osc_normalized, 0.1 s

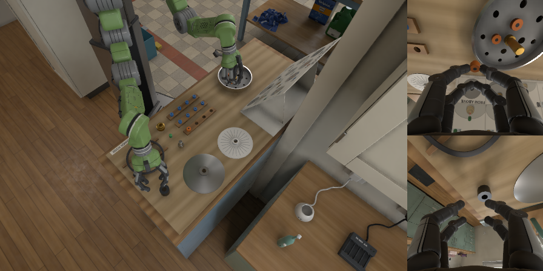R 457 -626 979, 28 -31 -91, 74 67 0, 36, tips 18 -26 146, 18 26 147, -18 26 147, -18 -26 147. L 554 -54 981, 33 -10 -94, 27 96 -1, 14, tips 18 14 146, 18 -16 146, -18 -7 146, -18 4 146. Base. Camera 721 -825 1835, -18 46 -87, 92 40 2

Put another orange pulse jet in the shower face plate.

[0.000, 0.000, 0.000, 0.000, 0.000, 0.000, 0.43, 0.000, 0.000, 0.000, 0.000, 0.000, 0.000, 0.000, 0.000, 0.000, 0.000, 0.000, 0.000, 0.038, 0.111, 0.019, 0.004, -0.013, -0.021, 1.00, 0.000, 0.000, 0.000, 0.000, 0.000, 0.000, 0.000, 0.000, 0.000, 0.000, 0.000, 0.000, 0.000, 0.000, 0.000]
